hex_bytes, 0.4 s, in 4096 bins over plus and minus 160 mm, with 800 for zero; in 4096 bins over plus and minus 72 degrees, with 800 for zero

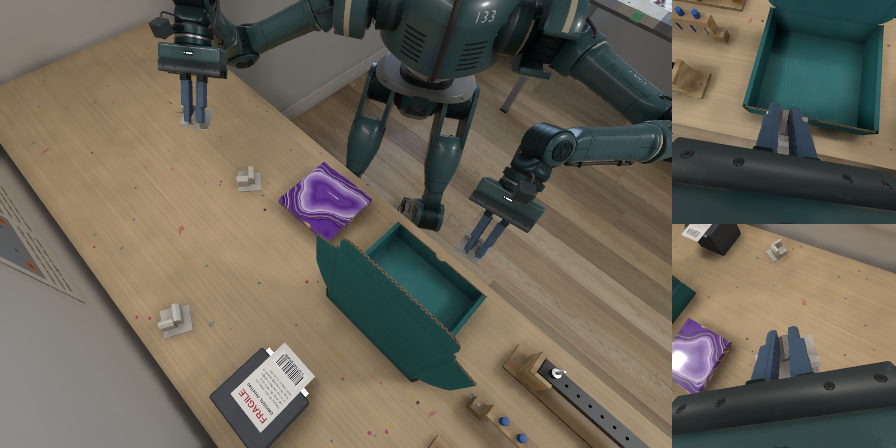R -245 510 505, -6 71 -70, -100 -1 7, 12. L 291 580 272, -37 74 -56, -72 15 68, 12. Base. Camera 710, 5 88 48, 100 -5 0

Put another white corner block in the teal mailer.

800800800800800800ECF95A723ADD7E780281BEBC800800800
